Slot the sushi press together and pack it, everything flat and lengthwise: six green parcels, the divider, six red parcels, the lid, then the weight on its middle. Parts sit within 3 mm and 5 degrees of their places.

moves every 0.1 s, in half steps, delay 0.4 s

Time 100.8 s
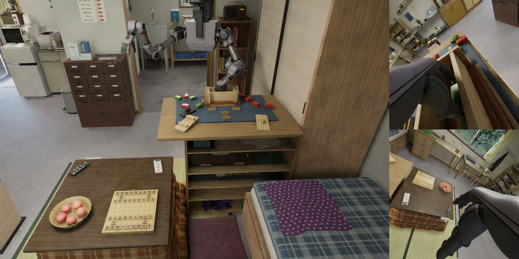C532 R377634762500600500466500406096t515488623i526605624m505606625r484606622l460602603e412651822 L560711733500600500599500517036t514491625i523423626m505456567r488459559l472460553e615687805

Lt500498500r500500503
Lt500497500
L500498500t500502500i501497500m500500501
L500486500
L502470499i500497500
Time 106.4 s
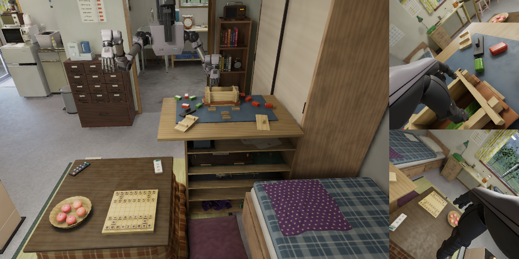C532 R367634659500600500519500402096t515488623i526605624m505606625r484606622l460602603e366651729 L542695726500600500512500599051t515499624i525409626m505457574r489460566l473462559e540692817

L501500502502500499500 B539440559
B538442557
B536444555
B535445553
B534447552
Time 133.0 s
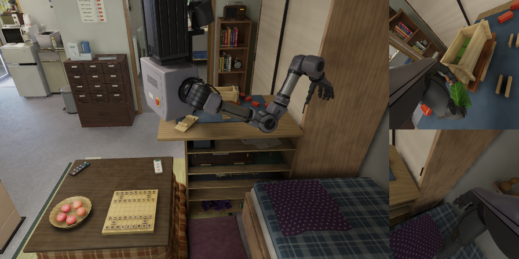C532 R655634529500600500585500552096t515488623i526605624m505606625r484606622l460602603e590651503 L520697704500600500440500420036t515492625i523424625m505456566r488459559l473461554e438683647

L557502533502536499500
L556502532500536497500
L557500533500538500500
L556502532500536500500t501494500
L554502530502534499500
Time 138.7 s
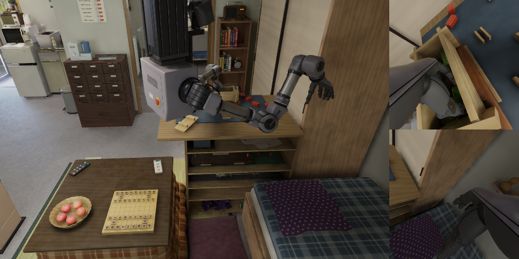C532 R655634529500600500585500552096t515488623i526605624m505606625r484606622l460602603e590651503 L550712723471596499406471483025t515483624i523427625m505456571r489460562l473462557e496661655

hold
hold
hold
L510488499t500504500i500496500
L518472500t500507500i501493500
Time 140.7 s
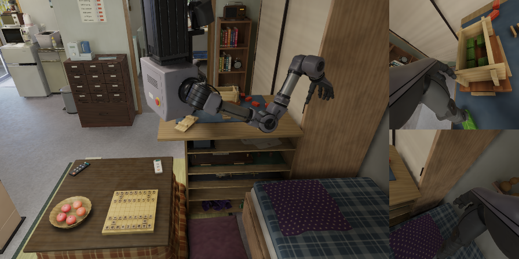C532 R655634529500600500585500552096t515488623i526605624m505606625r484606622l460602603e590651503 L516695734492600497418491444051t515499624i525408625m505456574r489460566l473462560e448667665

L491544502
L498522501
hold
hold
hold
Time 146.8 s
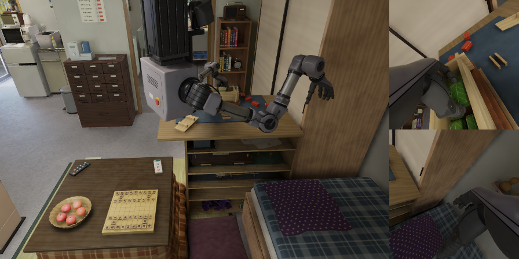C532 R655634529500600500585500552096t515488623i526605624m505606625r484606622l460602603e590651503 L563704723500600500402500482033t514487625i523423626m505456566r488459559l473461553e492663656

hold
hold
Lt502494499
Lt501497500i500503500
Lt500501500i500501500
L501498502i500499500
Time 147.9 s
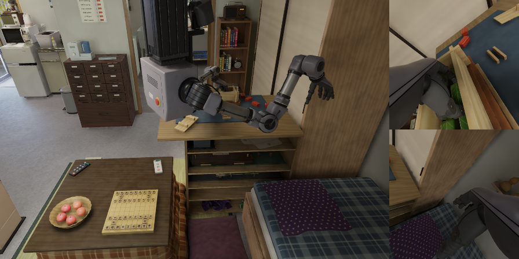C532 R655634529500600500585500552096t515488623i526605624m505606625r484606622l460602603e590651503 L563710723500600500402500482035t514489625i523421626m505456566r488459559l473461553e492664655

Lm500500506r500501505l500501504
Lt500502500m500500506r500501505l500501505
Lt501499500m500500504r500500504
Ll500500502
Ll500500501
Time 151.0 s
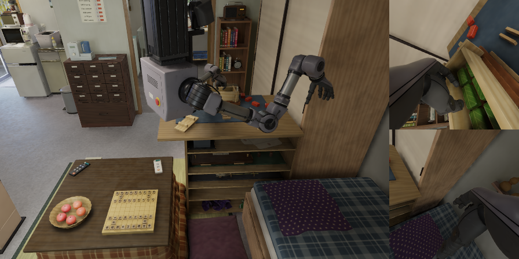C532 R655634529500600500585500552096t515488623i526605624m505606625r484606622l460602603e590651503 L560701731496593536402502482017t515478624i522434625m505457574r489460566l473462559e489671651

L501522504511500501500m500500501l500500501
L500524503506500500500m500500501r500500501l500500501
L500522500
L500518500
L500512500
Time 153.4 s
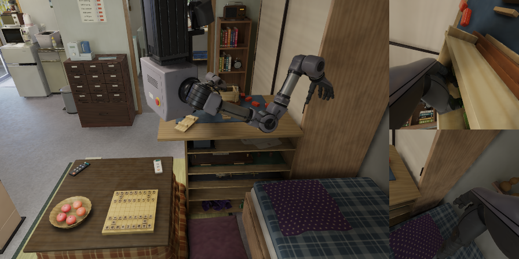C532 R655634529500600500585500552096t515488623i526605624m505606625r484606622l460602603e590651503 L561711734494584554402504483013t515474624i522434626m505457574r489460566l473462560e489677644

L502502499
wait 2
Li500498501
L500498500t500502500i500495501
L500484500t500506500i501491501
L500466500t500509500i501487500
L497448500492500499500t500511500i501490500
L496442495479500497500t500511500i501491500
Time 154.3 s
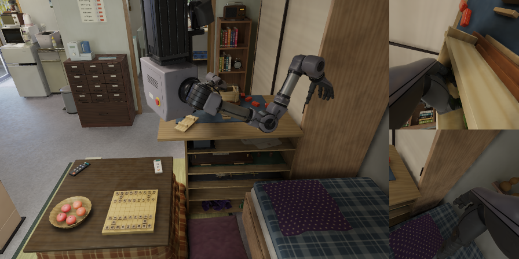C532 R655634529500600500585500552096t515488623i526605624m505606625r484606622l460602603e590651503 L562711734494584554402504483013t515474624i522433625m505457574r489460566l473462560e489677644

L495452494469500497500t500511500i501493500
L494470492463502497500t500507500
L494478492462502495500
L494480492462500495500
L495482491462500495500
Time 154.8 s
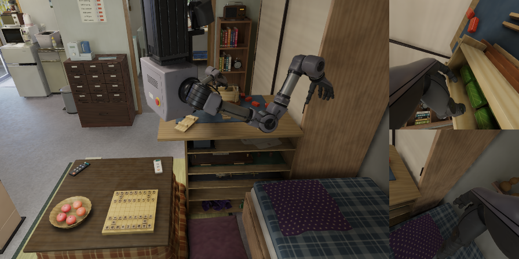C532 R655634529500600500585500552096t515488623i526605624m505606625r484606622l460602603e590651503 L561700733495589545402504482035t515487624i524418626m505457574r489460566l473462560e489675647

L494482492463502497500
L496486495472502498500
L497490497482500497500
L497496497492500499500
hold
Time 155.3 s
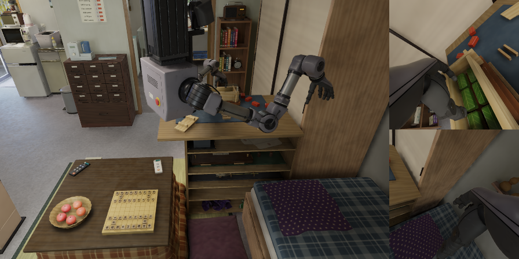C532 R655634529500600500585500552096t515488623i526605624m505606625r484606622l460602603e590651503 L560695729499599512402501483041t515492624i524415626m505457574r489460566l473462560e490664657

hold
hold
hold
hold
L502502499
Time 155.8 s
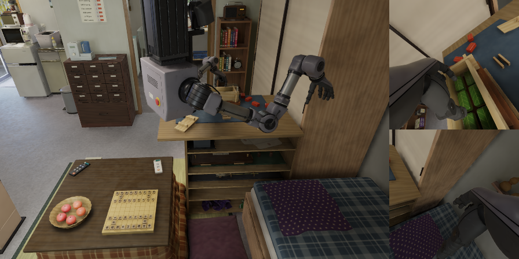C532 R655634529500600500585500552096t515488623i526605624m505606625r484606622l460602603e590651503 L559693728500600501401500483041t515492624i524415626m505457574r489460566l473462560e491658660

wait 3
B500499496
B500495484
B499489468
L503502497 B498483452
B497480441
B497478435
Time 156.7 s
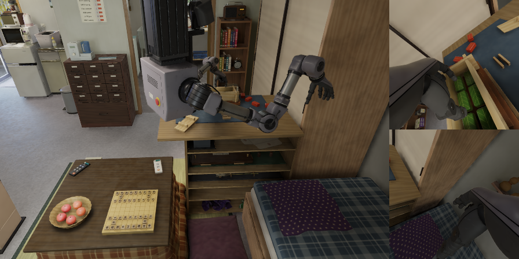C532 R655634528500600500586500552096t515488623i526605624m505606625r484606622l460602603e590651503 L560693727500600501401500484041t515492624i524415626m505457574r489460566l473462560e492659660

B497477433
B497478436
B498481444
B498485457
B499491472
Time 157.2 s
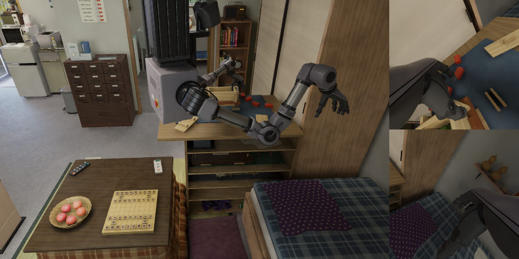C532 R653634487500600500594500535096t515488623i526605624m505606625r484606622l460602603e584651474 L596693700500600501400500502041t515492624i524415626m505457574r489460566l473462560e516658646

B499496488
hold
hold
hold
hold
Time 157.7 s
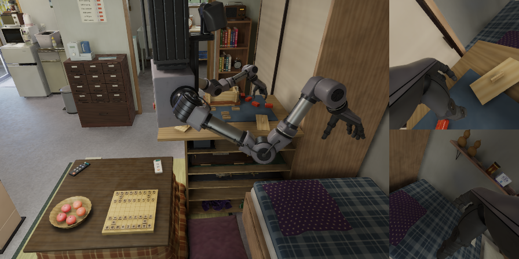C532 R643634447500600500598500518096t515488623i526605624m505606625r484606622l460602603e572651446 L626693667500600501402500520041t515492624i524414626m505457574r489460566l473462560e538658628

hold
L500502497500494500500
L499506493500488500500
L501512486499478498500
L500516482499468498500
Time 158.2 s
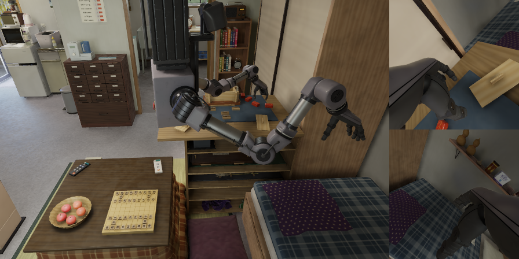C532 R642634445500600500599500517096t515488623i526605624m505606625r484606622l460602603e572651446 L627693665500600501402500521041t515492624i524414626m505457574r489460566l473462560e538658627

L500516479502464499500
L500516479502464499500
L502516480500464497500
L500518482500464497500
L500518479500464500500
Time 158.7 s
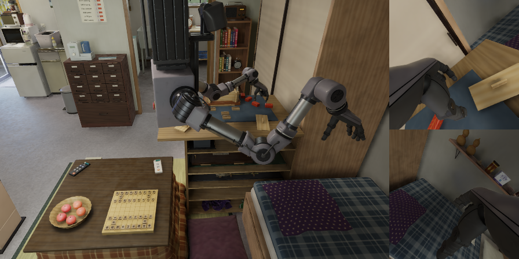C532 R642634445500600500599500517096t515488623i526605624m505606625r484606622l460602603e572651445 L627696662501600500400501501041t515492624i524414626m505457574r489460566l473462560e536665625

L500516479500464500500
L500516479502464499500
L499518480502464499500
L502518477502462499500
L502518480502464499500
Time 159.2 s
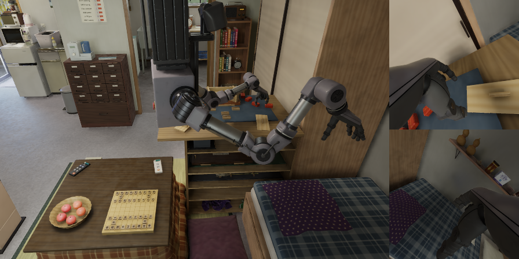C532 R642634445500600500599500517096t515488623i526605624m505606625r484606622l460602603e572651445 L627700657502600501406502467041t515492624i524414626m505457574r489460566l473462560e533674616

L500518479502464499500
L500518479502462499500
L502516477502462499500
L500516479502464499500
L500518479502464499500
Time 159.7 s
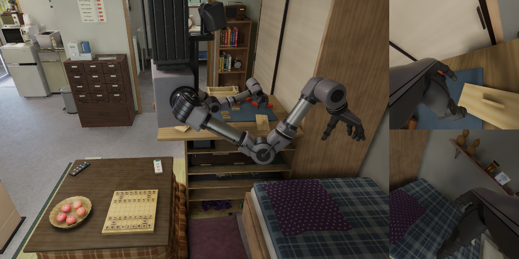C532 R642634445500600500599500517096t515488623i526605624m505606625r484606622l460602603e572651445 L627705651503600503422504437041t515492624i524414626m505457574r489460566l473462560e534678605

L502518480500462500500
L502516480500462500500
L500514479503464500500
L500518479503464500500
L502516477502464499500
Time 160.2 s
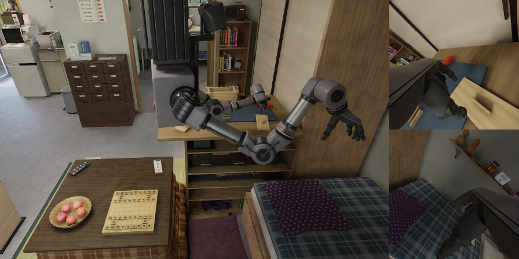C532 R642634445500600500599500517096t515488623i526605624m505606625r484606622l460602603e572651445 L627710645503600504449505414041t515492624i524414626m505457574r489460566l473462560e537678596

L502516480502464499500
L502516480501466502500
L501512486501474502500
L501506492502484499500
L499504496500492500500
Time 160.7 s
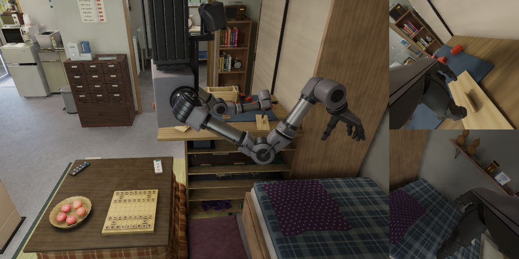C532 R642634445500600500599500517096t515488623i526605624m505606625r484606622l460602603e572651445 L627714640502600507482507402041t515492624i524414626m505457574r489460566l473462560e543674589

hold
hold
hold
L500520500t500498500i500501500
L500536500t500494500i500504500
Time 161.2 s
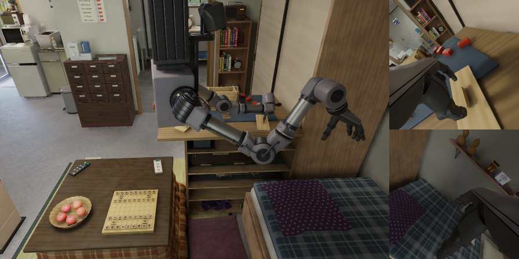C532 R642634445500600500599500517096t515488623i526605624m505606625r484606622l460602603e572651445 L628716637500600508499508400041t515492624i524414626m505457574r489460566l473462560e548668587

L499536498t500495500
L500524500i500504500
L500514500t500498500i500505500
L500508500t500498500
L500504500t500498500i500505500
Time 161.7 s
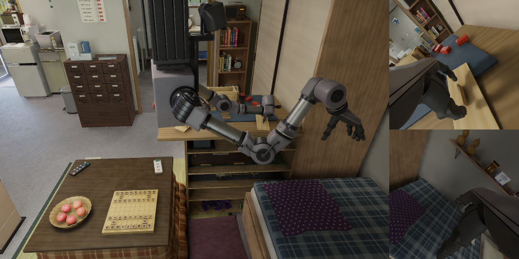C532 R642634445500600500599500517096t515488623i526605624m505606625r484606622l460602603e572651445 L628720637500600508499508400039t515490624i524416626m505457574r489460566l473462560e548667587

Lt500497500i500505500
Lt500496500i500506500
Lt500499500i500502500
Lt501494500i500506499m500500499r500500499l500500499
L500500500t501489499i499510498m500500497r500500497l500500497
L500496500t501488498i499511497
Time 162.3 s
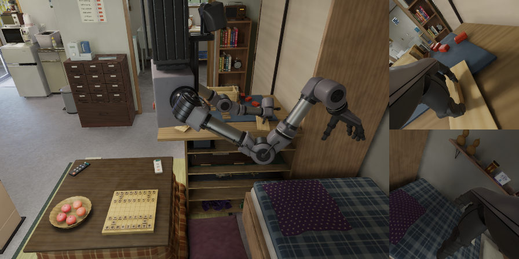C532 R642634445500600500599500517096t515488623i526605624m505606625r484606622l460602603e572651445 L628724637500600508499508400030t515486625i523424626m505457574r489460566l473462560e549667588

L500490500t501487498i499512498m500500497r500500497
L500482500i499512498m500500497r500500497l500500498
L500474500m500500497l500500498
L500482500i499513498m500500497r500500497l500500498
Lm500500497r500499497l500500498
hold
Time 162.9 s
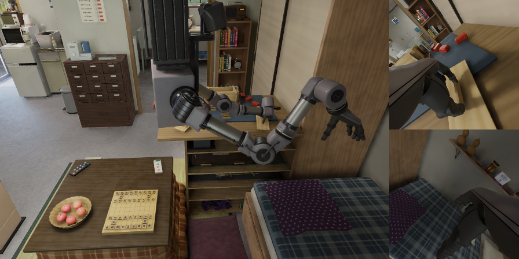C532 R642634445500600500599500517096t515488623i526605624m505606625r484606622l460602603e572651445 L627723637500600508499508400028t514485624i523425626m505457571r489460562l473462557e548667588

Lm500500497r500499498l500499498
hold
L500498500t503488498m500499497r500499498l500499498
Ll500501501
hold
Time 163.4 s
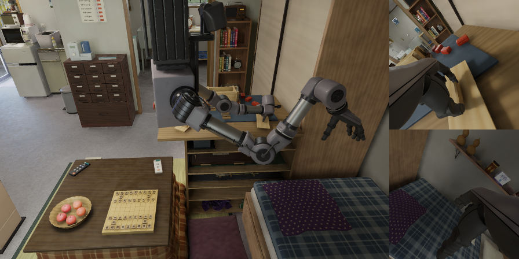C532 R642634445500600500599500517096t515488623i526605624m505606625r484606622l460602603e572651445 L627720637500600508499508400028t514485624i523425626m505456566r488459558l473462554e548668587

hold
Lt501487499l500501501
hold
hold
hold
hold
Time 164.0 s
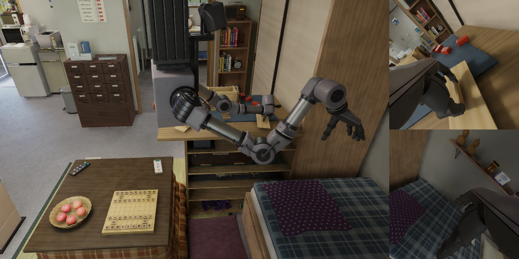C532 R642634445500600500599500517096t515488623i526605624m505606625r484606622l460602603e572651445 L627720637500600508499508400029t515485624i523425626m505455563r488458556l473463553e548668587

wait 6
L498484504
L493466511500504500500
L479450531500514500500
L461442554500522500500
L449446572498530501500
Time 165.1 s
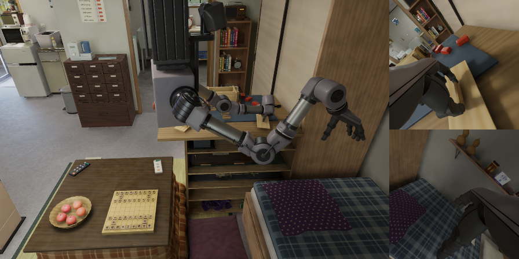C532 R642634445500600500599500517096t515488623i526605624m505606625r484606622l460602603e572651445 L627720637500600508499508400029t514485624i523425626m505455563r488458556l473463554e548668587

L444458579497534500500
L441466582497534500500
L439470586498536501500
L440474587498536501500
L440478587498536501500
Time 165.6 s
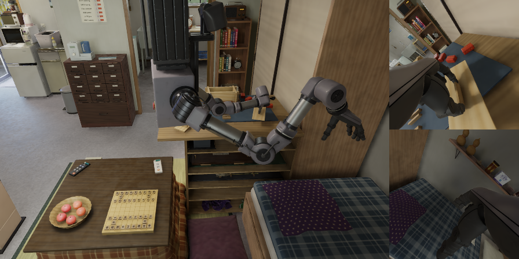C532 R642634445500600500599500517096t515488623i526605624m505606625r484606622l460602603e572651445 L620707648501600507483507402029t514485624i523425626m505455563r488458556l473463554e539677594

L439480586497536500500
L439480586497536500500
L439480586498536501500
L440480584498536501500
L440480587497536500500
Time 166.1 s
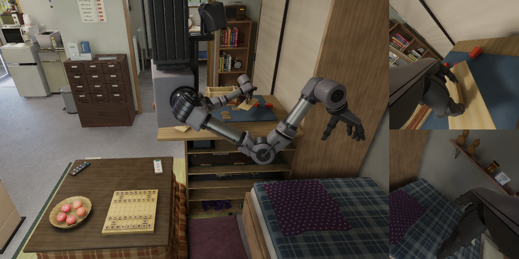C532 R642634445500600500599500517096t515488623i526605624m505606625r484606622l460602603e572651445 L604700671502600505452505413029t514485624i523425626m505455563r488458556l473463554e521683617

L439480589497538500500
L437480587497538500500
L439480586497536500500
L440482587497534500500
L440484587498534501500
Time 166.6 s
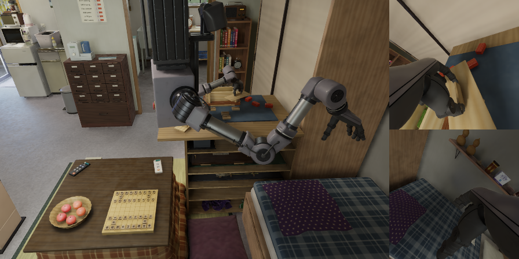C532 R642634445500600500599500517096t515488623i526605624m505606625r484606622l460602603e572651445 L587694694502600502425503434029t514485624i523425626m505455563r488458556l473463554e496672645

L442494586498534501500
L447506579498534501500
L465520548500524500500
L483528523500512500500
L491522508501504502500
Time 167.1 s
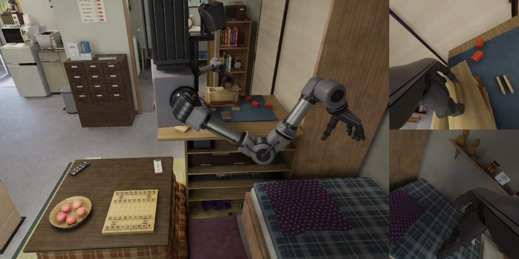C532 R642634445500600500599500517096t515488623i526605624m505606625r484606622l460602603e572651445 L571689717501600500407501463029t514485624i523425626m505455563r488458556l473463554e482649661

L500508503501502502500
hold
L502500499
hold
hold
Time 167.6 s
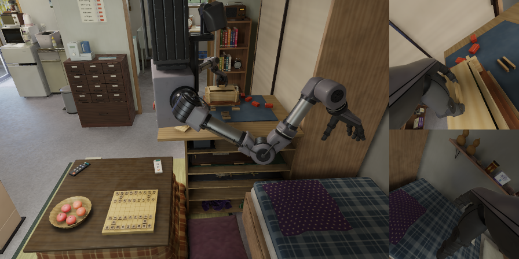C532 R642634445500600500599500517096t515488623i526605624m505606625r484606622l460602603e572651445 L562693729502600499402501481029t514485624i523425626m505455563r488458556l473463554e491647661

hold
L500504500
L500506500
L500510500
L500510500
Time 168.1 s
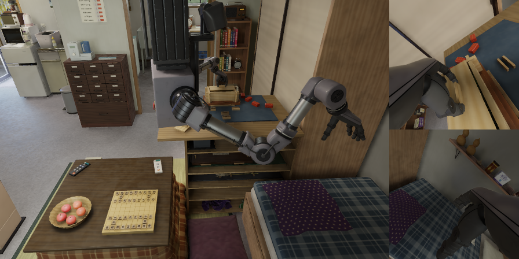C532 R642634445500600500599500517096t515488623i526605624m505606625r484606622l460602603e572651445 L562694729501600499402501481029t514485624i523425626m505455563r488458556l473463554e491647661

L500510500
L500512500
L500512500
L500512500
L500510500
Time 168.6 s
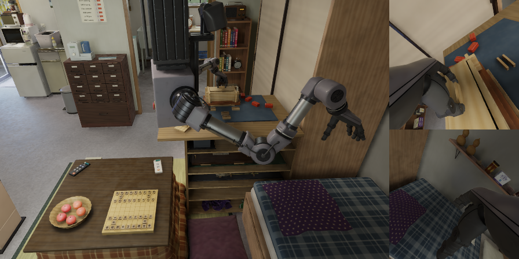C532 R642634445500600500599500517096t515488623i526605624m505606625r484606622l460602603e572651445 L562696729501600499402501481029t514485624i523425626m505455563r488458556l473463554e492648661

L500510500
L500512500
L500512500
L500510500
L500510500
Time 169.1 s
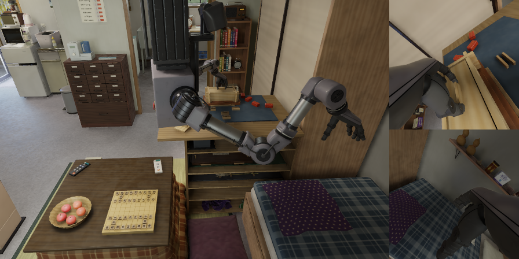C532 R642634445500600500599500517096t515488623i526605624m505606625r484606622l460602603e572651445 L562699729501600499402501481029t514485624i523425626m505455563r488458556l473463554e493649660

L500512500
L500512500
L500510500
L500510500
L500512500
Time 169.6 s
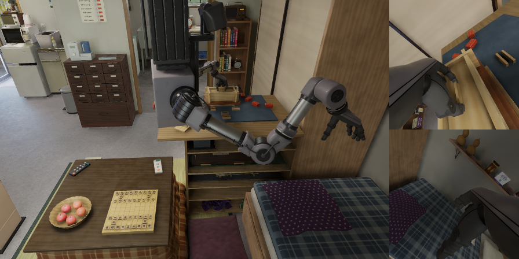C532 R642634445500600500599500517096t515488623i526605624m505606625r484606622l460602603e572651445 L562702729501600499402501481029t514485624i523425626m505455563r488458556l473463554e494650659

L500512500
L500510500
L500510500
L500512500
L500512500
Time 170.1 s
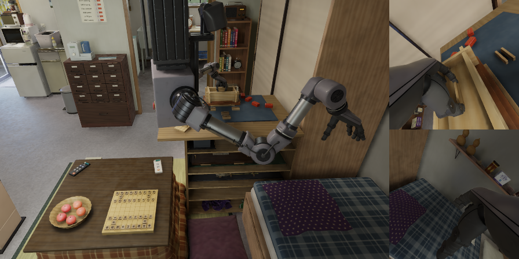C532 R642634445500600500599500517096t515488623i526605624m505606625r484606622l460602603e572651445 L562705729501600499402501481029t514485624i523425626m505455563r488458556l473463554e495651659

L500510500
hold
hold
Lt502488499i499511498
Lt501495500i500505500
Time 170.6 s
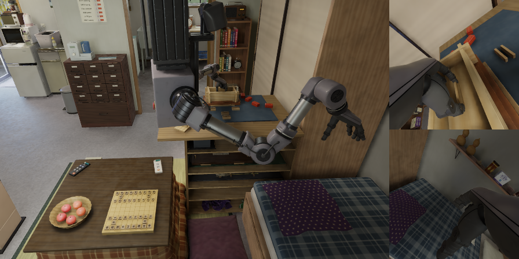C532 R642634445500600500599500517096t515488623i526605624m505606625r484606622l460602603e572651445 L562708729501600499402501481029t514485624i523425626m505455563r488458556l473463554e496651658

Lt500501500i500499500
hold
Lt500501500
Lt500501500i500499500
Lt500502500i500498500
Lt501505500i501493500m500500502r500501502l500500501
Lt501507500i501492500m500501506r500501505l500500503
Lt501504500r500501505l500499504
Lm500500506r500501506l500499504
Lt500499500m500500506r500501505
hold
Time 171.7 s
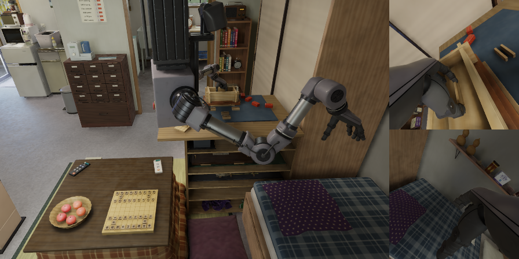C532 R642634445500600500599500517096t515488623i526605624m505606625r484606622l460602603e572651445 L562709729501600499402501481035t514488625i523421626m505455563r488458556l473463554e497652658

Lr500500502
Lm500500501
Lt500503500i500498500
L501490502t500506500i500494500
L501476502t500507500
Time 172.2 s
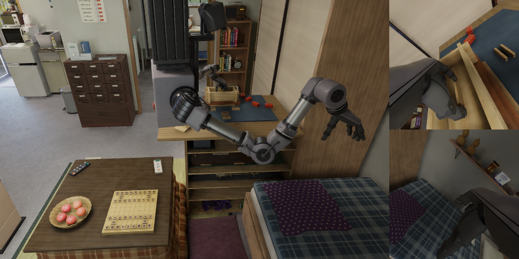C532 R642634445500600500599500517096t515488623i526605624m505606625r484606622l460602603e572651445 L562709729501600499402501481041t515492625i524415626m505457573r489460565l473462559e497652658

L505454496
L510440484500504500500
L525446461500510500500
L541468434500514500500
L551486418497518500500
L550492416499520498500
